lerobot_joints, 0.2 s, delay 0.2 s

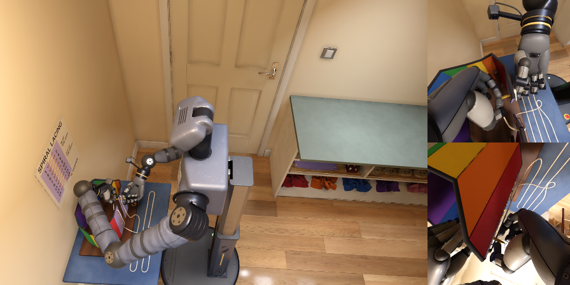R joints -12 24 -23 114 69 -46 126, 395 -13 260, 41 88 22, 2 24 -97, 5, tips 18 32 106, 18 62 108, 7 43 74, -10 40 66, -21 39 59. L joints 49 13 -61 81 73 -87 -15, 432 -22 249, -42 22 -88, -14 94 30, 0, tips 18 -37 106, 20 -51 108, 7 -44 67, -10 -42 60, -22 -40 54. Torso joints 922. Base. Camera 46 649 1600, -4 -61 -79, -100 -3 7
{"right_j1.pos": -11.6, "right_j2.pos": 24.1, "right_j3.pos": -23.2, "right_j4.pos": 114.4, "right_j5.pos": 68.6, "right_j6.pos": -46.2, "right_j7.pos": 126.1, "right_grip.pos": 6, "right_thumb_x.pos": 18.0, "right_thumb_y.pos": 32.2, "right_thumb_z.pos": 106.1, "right_index_x.pos": 18.2, "right_index_y.pos": 62.0, "right_index_z.pos": 108.2, "right_middle_x.pos": 6.5, "right_middle_y.pos": 43.2, "right_middle_z.pos": 74.1, "right_ring_x.pos": -10.0, "right_ring_y.pos": 40.2, "right_ring_z.pos": 66.0, "right_little_x.pos": -21.3, "right_little_y.pos": 39.1, "right_little_z.pos": 59.5, "left_j1.pos": 49.2, "left_j2.pos": 12.8, "left_j3.pos": -61.0, "left_j4.pos": 81.1, "left_j5.pos": 73.4, "left_j6.pos": -87.2, "left_j7.pos": -14.7, "left_grip.pos": 0, "left_thumb_x.pos": 17.5, "left_thumb_y.pos": -36.9, "left_thumb_z.pos": 106.4, "left_index_x.pos": 19.6, "left_index_y.pos": -51.4, "left_index_z.pos": 108.2, "left_middle_x.pos": 6.8, "left_middle_y.pos": -44.2, "left_middle_z.pos": 67.4, "left_ring_x.pos": -9.9, "left_ring_y.pos": -41.6, "left_ring_z.pos": 60.0, "left_little_x.pos": -21.6, "left_little_y.pos": -40.4, "left_little_z.pos": 54.3, "t1.pos": 922.2, "forward.pos": 0.0, "left.pos": 0.0, "turn_left.pos": 0.0}

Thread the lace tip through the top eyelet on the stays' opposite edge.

{"right_j1.pos": -7.3, "right_j2.pos": 26.5, "right_j3.pos": -23.6, "right_j4.pos": 112.8, "right_j5.pos": 73.7, "right_j6.pos": -53.2, "right_j7.pos": 128.2, "right_grip.pos": 6, "right_thumb_x.pos": 18.1, "right_thumb_y.pos": 32.2, "right_thumb_z.pos": 106.1, "right_index_x.pos": 18.1, "right_index_y.pos": 61.9, "right_index_z.pos": 108.1, "right_middle_x.pos": 5.8, "right_middle_y.pos": 43.3, "right_middle_z.pos": 73.6, "right_ring_x.pos": -10.1, "right_ring_y.pos": 40.2, "right_ring_z.pos": 66.2, "right_little_x.pos": -21.0, "right_little_y.pos": 39.1, "right_little_z.pos": 59.4, "left_j1.pos": 48.5, "left_j2.pos": 13.1, "left_j3.pos": -61.0, "left_j4.pos": 82.7, "left_j5.pos": 73.5, "left_j6.pos": -87.7, "left_j7.pos": -12.8, "left_grip.pos": 0, "left_thumb_x.pos": 17.4, "left_thumb_y.pos": -39.2, "left_thumb_z.pos": 105.4, "left_index_x.pos": 20.1, "left_index_y.pos": -48.5, "left_index_z.pos": 106.3, "left_middle_x.pos": 6.8, "left_middle_y.pos": -44.2, "left_middle_z.pos": 66.8, "left_ring_x.pos": -9.9, "left_ring_y.pos": -41.7, "left_ring_z.pos": 60.1, "left_little_x.pos": -21.5, "left_little_y.pos": -40.3, "left_little_z.pos": 54.1, "t1.pos": 922.2, "forward.pos": -0.1, "left.pos": 0.0, "turn_left.pos": 0.0}
